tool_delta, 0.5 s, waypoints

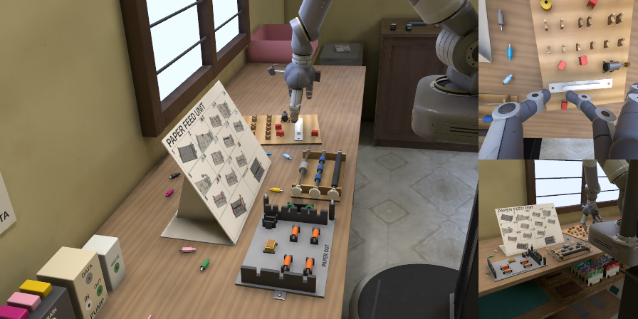R 155 585 1435, -9 99 7, 24 -4 97, 28, tips 0 -26 175, 30 125 157, 0 25 178, -30 125 157. Base. Camera 686, -3 46 89, 100 6 0

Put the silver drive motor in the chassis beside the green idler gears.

R529587511489498599501t500500500i500500500m500500500r500500500 B500500500
